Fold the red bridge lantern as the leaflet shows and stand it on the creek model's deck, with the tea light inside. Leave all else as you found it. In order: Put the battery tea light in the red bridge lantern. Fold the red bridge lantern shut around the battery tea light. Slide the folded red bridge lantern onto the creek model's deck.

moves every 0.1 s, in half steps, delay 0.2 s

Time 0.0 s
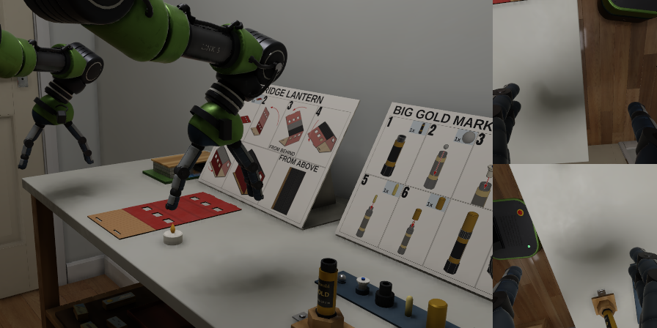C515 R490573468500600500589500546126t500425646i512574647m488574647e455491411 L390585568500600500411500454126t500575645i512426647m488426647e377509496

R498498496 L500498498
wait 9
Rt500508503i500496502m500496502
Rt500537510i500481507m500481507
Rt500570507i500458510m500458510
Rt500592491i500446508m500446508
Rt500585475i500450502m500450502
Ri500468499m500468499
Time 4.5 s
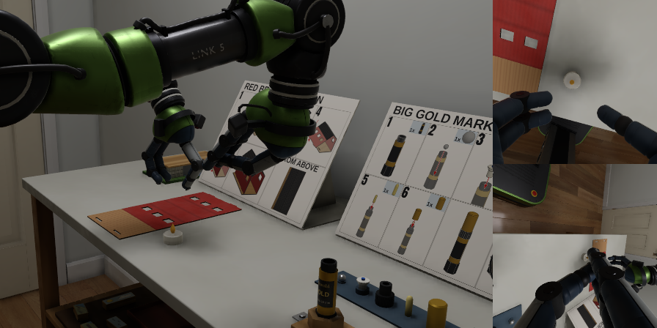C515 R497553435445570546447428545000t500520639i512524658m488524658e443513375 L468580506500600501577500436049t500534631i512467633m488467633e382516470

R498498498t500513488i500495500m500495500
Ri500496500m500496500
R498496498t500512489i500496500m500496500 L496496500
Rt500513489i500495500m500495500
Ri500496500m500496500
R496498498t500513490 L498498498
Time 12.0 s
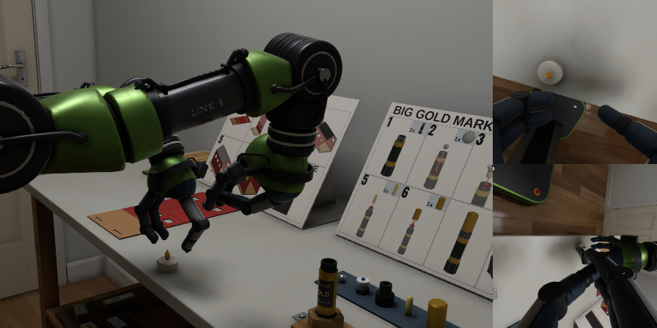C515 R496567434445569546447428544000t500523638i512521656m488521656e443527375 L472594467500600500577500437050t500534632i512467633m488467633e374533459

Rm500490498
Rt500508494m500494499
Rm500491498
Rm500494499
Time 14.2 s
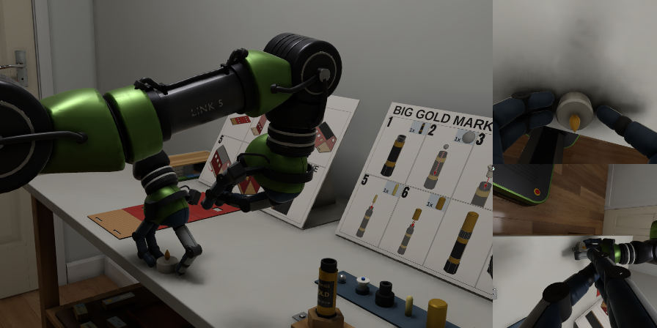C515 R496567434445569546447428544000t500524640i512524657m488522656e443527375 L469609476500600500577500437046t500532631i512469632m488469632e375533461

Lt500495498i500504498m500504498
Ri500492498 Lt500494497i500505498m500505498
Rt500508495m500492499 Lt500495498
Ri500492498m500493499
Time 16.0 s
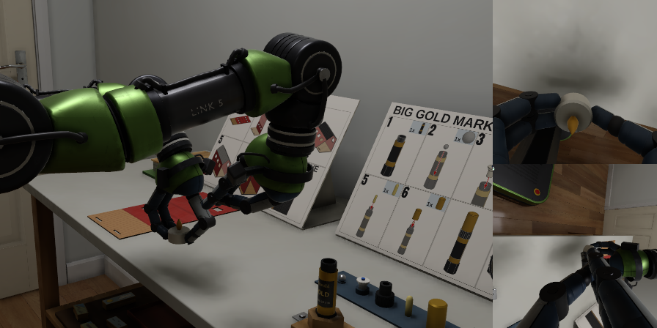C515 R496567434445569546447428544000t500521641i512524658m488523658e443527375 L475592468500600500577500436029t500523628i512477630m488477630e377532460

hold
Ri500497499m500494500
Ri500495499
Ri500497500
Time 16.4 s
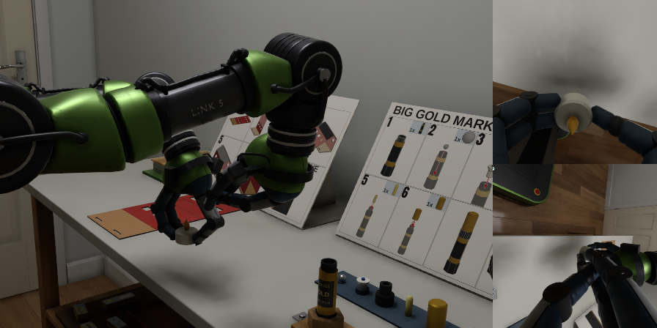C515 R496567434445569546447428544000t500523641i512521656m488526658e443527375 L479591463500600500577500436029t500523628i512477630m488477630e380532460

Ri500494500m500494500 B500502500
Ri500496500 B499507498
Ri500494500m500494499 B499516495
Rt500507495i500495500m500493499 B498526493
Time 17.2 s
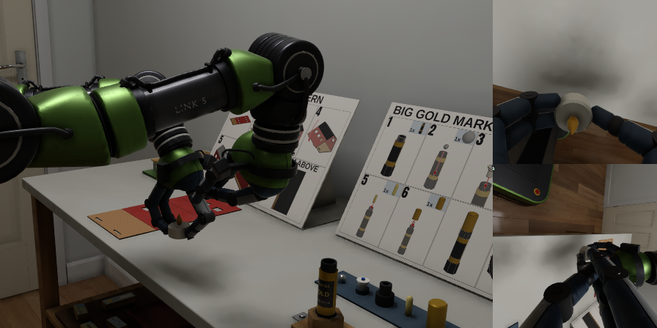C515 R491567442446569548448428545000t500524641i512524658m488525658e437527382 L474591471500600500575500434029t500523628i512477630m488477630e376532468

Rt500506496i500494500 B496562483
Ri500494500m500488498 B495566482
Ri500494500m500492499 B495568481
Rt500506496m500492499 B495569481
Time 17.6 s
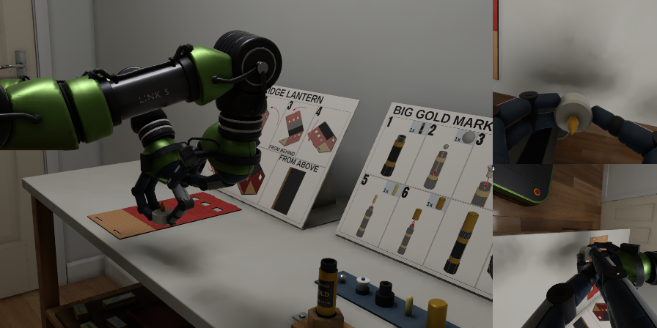C515 R480567457448569550450428548000t500525640i512527658m488524656e424527399 L465591487500600500572500431029t500523628i512477630m488477630e367532488

Ri500492499m500492500 B495570480
Rt500506496i500493499 B495569481
B495566482
Rm500491500 B495562483
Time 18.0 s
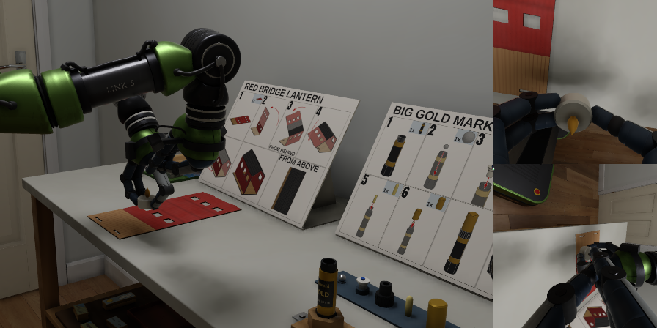C515 R469567474451569553452428550000t500525641i512527658m488524657e409527421 L455591505500600500568500427029t500523628i512477630m488477630e357532513

Rt500507494i500494499 B496558484
Rt500506495m500491499 B496552486
Ri500494500 B496544488
B497536490
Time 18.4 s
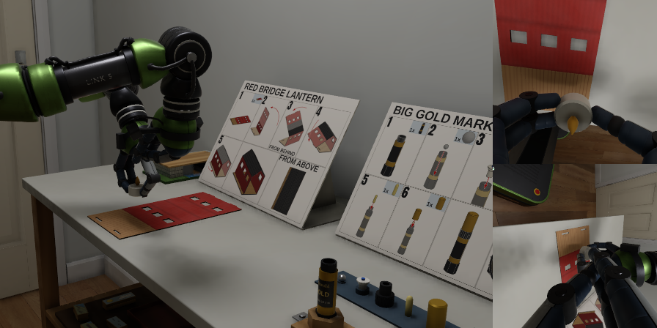C515 R458567494454569555455428553000t500524641i512525657m488526658e396527442 L446591526500600500564500423029t500523628i512477630m488477630e349532537

B498527492
Rt500506494i500495500 B499518494
B499509497
Ri500494500
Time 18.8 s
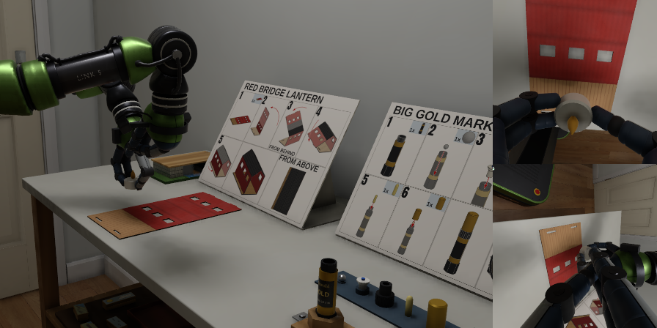C515 R453567504455569556457428554000t500524641i512526658m488524658e389527455 L442591536500600500562500422029t500523628i512477630m488477630e345532551

Rt500508493i500492499
Rt500508493
Ri500494500
Rt500508492
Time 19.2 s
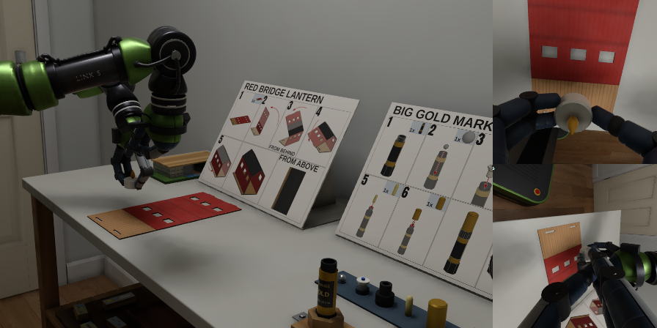C515 R453567504455569557457428554000t500523640i512525658m488523657e388527457 L442591536500600500562500421029t500523628i512477630m488477630e345532553

Rt500508493i500496499 Lt500496499i500505498m500505498
Rm500492499
Rt500509493
Ri500496499
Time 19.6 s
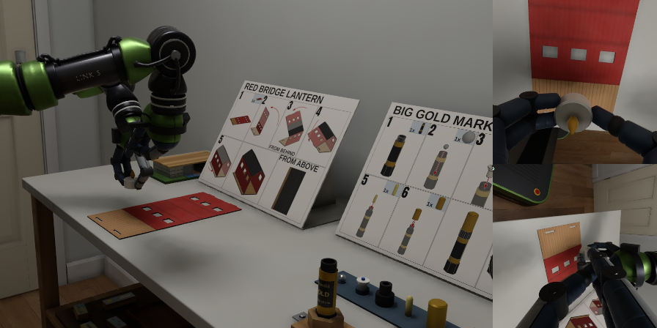C515 R453567504455569557457428554000t500522640i512524658m488523657e388527457 L442591536500600500562500421029t500523628i512477630m488477630e344532553

hold
Rt500509494i500495500m500493499
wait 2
R498506500i500495500e502506500 L498506500e502506500
R498520500e502520500 L498520500e502522500
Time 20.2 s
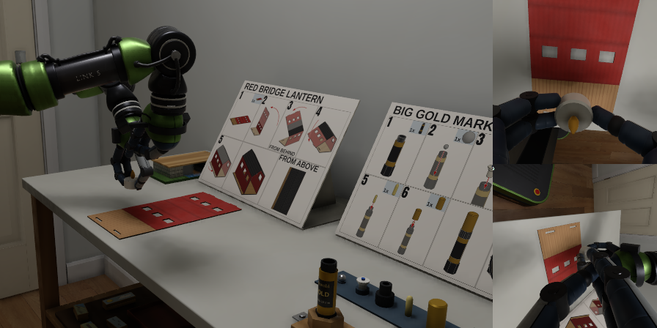C515 R453567504455569557457428554000t500522640i512524657m488523657e388527457 L442591536500600500562500421029t500524629i512477630m488477630e344532553

R498540500t500509493i500496500e502538500 L498540500e502538500
R498552500e502550500 L498552500e502550500
R498556500t500509492i500494499m500493500e502554500 L498556500e502554500
R498550500i500493499e502554500 L500550500e502554500
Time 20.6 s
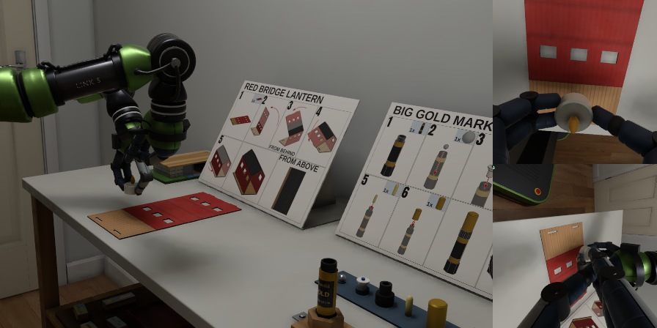C515 R453571504455569557457428554000t500523640i512526658m488523657e388530457 L442595536500600500562500421029t500524629i512477630m488477630e344534553

R498532500e502540500 L498532500e502540500
Ri500496499m500495500
Rt500509493i500496498
Rm500496499
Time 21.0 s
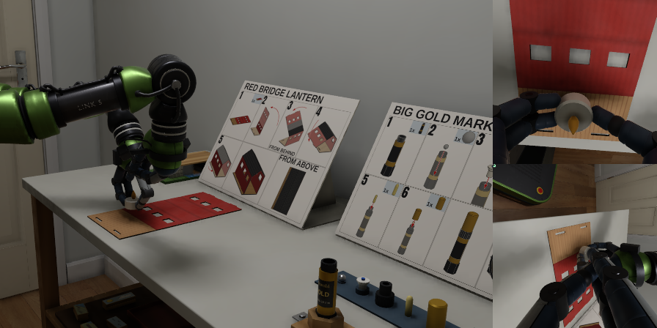C515 R453579504455569557457428554000t500522640i512524657m488524658e388538457 L442602536500600500562500421029t500524629i512477630m488477630e344543553

Ri500496499m500494499
Ri500494499m500494498
Rt500510494i500495500m500493498
R498500498i500496500m500495498 L496502496
Rm500492497 L483506487
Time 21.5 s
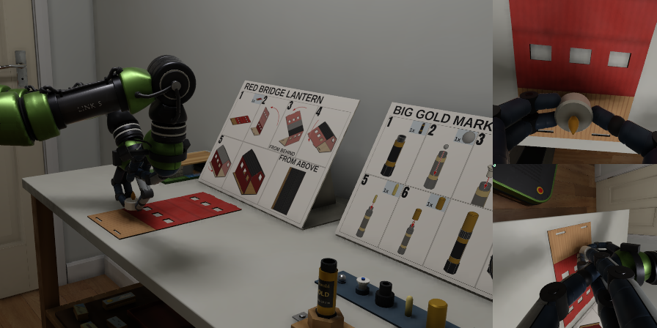C515 R453579504455569557457428554000t500522640i512522656m488525658e388539457 L442603536500600500562500421029t500524629i512477630m488477630e344544553

Rm500490497 L473514477
Rt500507494m500492499 L466526474
Ri500493500 L471532476500498500500
Rt500507493 L479530483
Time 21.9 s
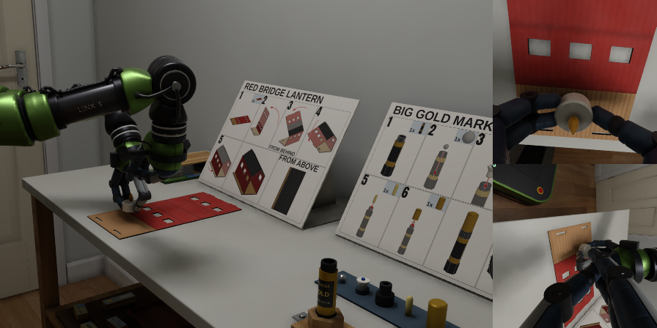C515 R453579504455569557457428554000t500525639i512525657m488522656e388539457 L440604534500600500562500421029t500524629i512477630m488477630e343544553

Ri500493500m500493500 L490522493
Ri500494500
Rt500508492i500495499m500490499 L498506500t500497499i500503499m500503499
Ri500495499m500492499 Lt500499500i500501500m500501500
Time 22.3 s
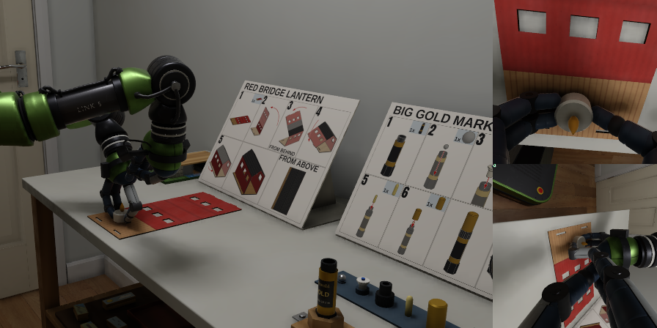C515 R453579504455569557457428554000t500524639i512525658m488522656e388539457 L436608531500600500562500422029t500524629i512477630m488477630e340545553

Rt500509492m500493499 Lt500501500i500499500m500499500
Ri500496499 Lt500503500i500497500m500497500
Rt500510493i500496499m500494498 Lt500504500i500496500m500496500
Lt500507501i500494500m500494500
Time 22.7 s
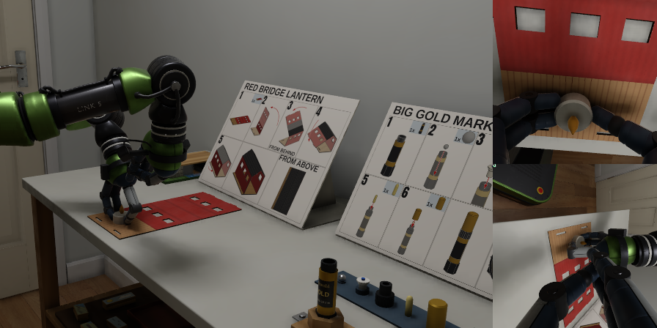C515 R453579504455569557457428554000t500523639i512524657m488521657e388539457 L436609531500600500562500422030t500524628i512476630m488476630e340545553

Rt500509494i500495499m500493498 Lt500510502i500493501m500493501
Rt500509493i500495499m500494499 Lt500511503i500494501
Ri500494499 Lt500510503
Rm500494500 Lt500508502
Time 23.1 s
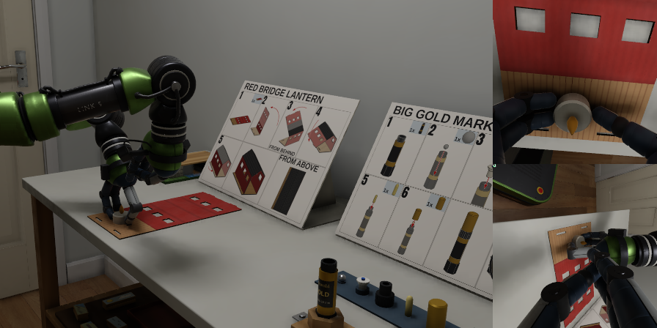C515 R453579504455569557457428554000t500524639i512524657m488521656e388539457 L436609532500600500562500422040t500528628i512471630m488471630e340545553

Ri500493499
Ri500495500
Rm500491498 Lt500504502
Ri500493500m500492498
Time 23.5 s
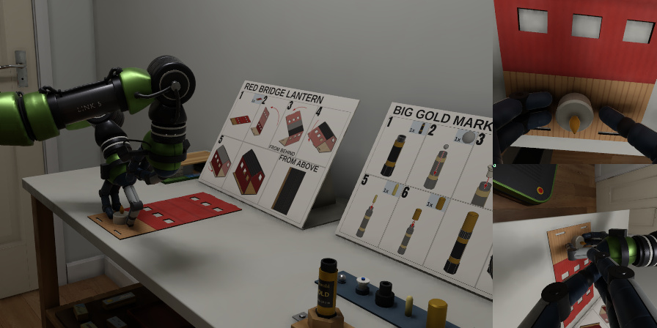C515 R453579504455569557457428554000t500524639i512524656m488522657e388539457 L436609532500600500562500422050t500535630i512468631m488468631e339545553

Ri500495500m500492498 Lt500503502
Ri500494499m500494498
Ri500495499m500494499 Lt500502502
L498488500
Ri500494499m500494500 L498466500
Rt500508492i500495499 L511450521t500501501
R498498500i500494498m500493500 L529444552t500497498i500502499m500502499
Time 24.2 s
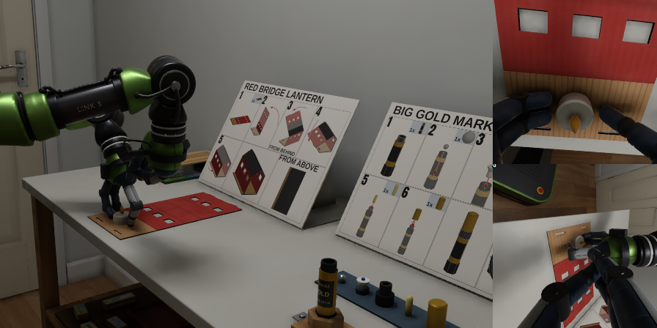C515 R453579504455569557457428554000t500524639i512525657m488522656e388539457 L436609532500600500562499422051t500536631i512468631m488468631e339545553

L549458583t500488498i500505499m500505499
Rt500509493m500491498 L560476603t500487498
R496514506m500493498 L568492612i500505500m500505500
R495532514m500493498 L570502614i500505500m500505500
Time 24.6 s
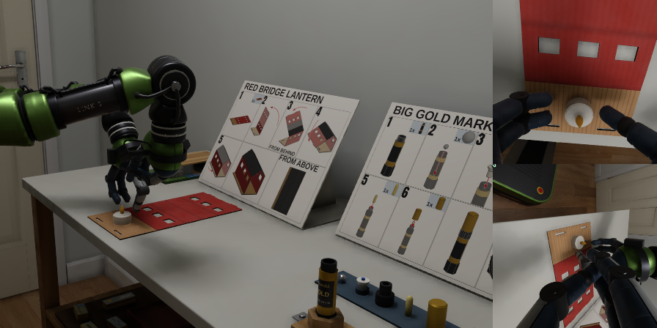C515 R453579504455569557457428554000t500524639i512523656m488522657e388539457 L439602536500600500562500422050t500536631i512468631m488468631e343544553

R491560525i500495500m500491497 L570504614i500505500m500505500
R488582533t500508494i500495500m500494499 L570506614i500501500m500501500
R486598537m500494499 L570506614t500497498i500501499m500501499
R484602539i500495500 L568508612t500500499i500502500m500502500
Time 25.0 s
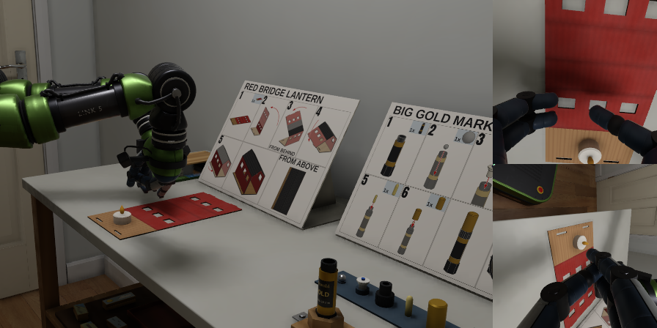C515 R453583506455569557457428554000t500524638i512523656m488521656e388539458 L452601556500600500562500422032t500524630i512475630m488475630e356541558

R484592535t500508493 L557518593t500501500
R484576529m500494500 L540532568t500501501
R485556523 L522540539
R487540515i500493499 L509538518
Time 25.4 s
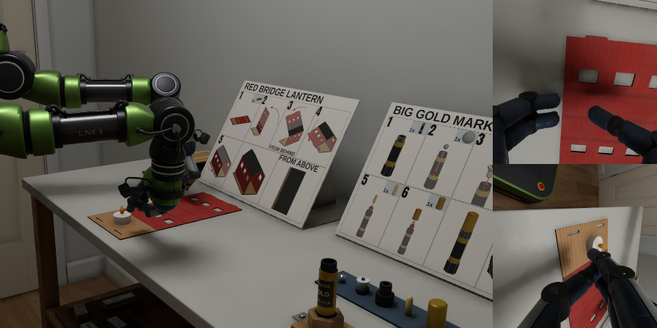C515 R451599512455569557457428554000t500524639i512524657m488522656e388539459 L464603574499600500562500422029t500523629i512477630m488477630e370534565

R490526509i500495499m500490498 L502526506
Ri500494499m500493498
Ri500495499m500491497
Rt500509494m500494498 L498500498
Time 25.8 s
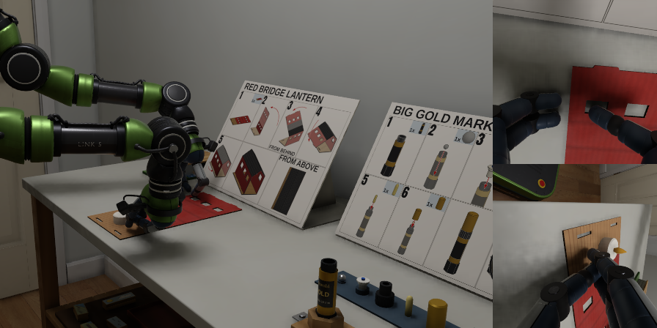C515 R449607516455569557457428554000t500524639i512524656m488522656e388539461 L467609579499600500562500422028t500523629i512478630m488478630e376531568

hold
Rm500495499
Rt500508493m500494500
R498504498
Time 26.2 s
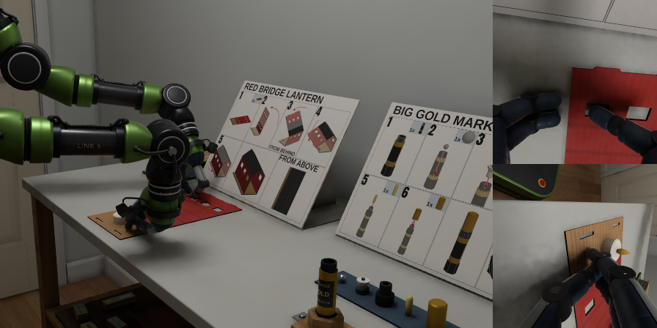C515 R449608516455569557457428554000t500525639i512524656m488522655e388539461 L467610578500600500562500422028t500523629i512478630m488478630e376531568

R498510500m500493500
R498516500
R498518500
R496520498498500500500m500487497
R496522500i500492499m500488498
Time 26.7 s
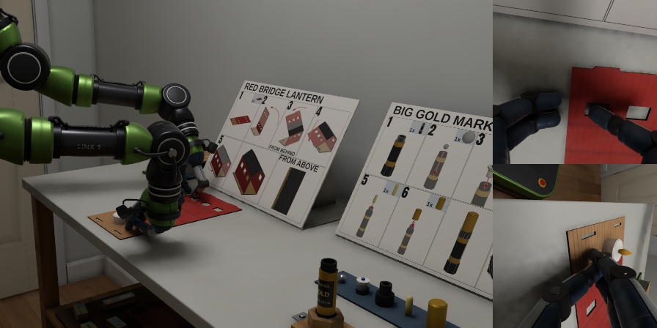C515 R449609516455569557457428554000t500525638i512525656m488524656e388539461 L467609578500600500562500422028t500523629i512478630m488478630e376531568

R494522500i500489498m500482496
Rt500507495i500487498m500478495
R494520502t500505497i500484497m500480496
Rt500508494i500482497m500478496
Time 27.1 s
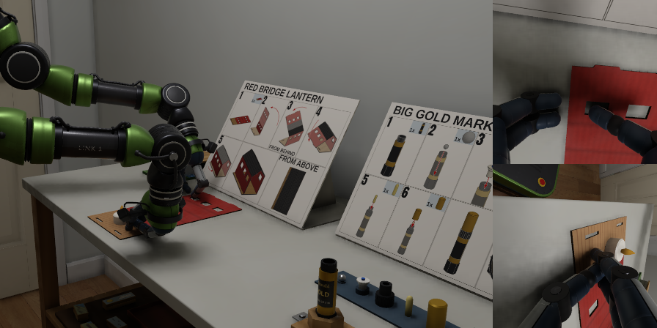C515 R449610515455568558457427553000t500526637i512528656m488527656e389538461 L467609578500600500562500422028t500523629i512478630m488478630e376530568

Ri500480497m500476495
Rt500507494i500478496m500474494
Ri500476495m500472494
Ri500474495m500471493
R494522500i500473494m500469492 L500502500
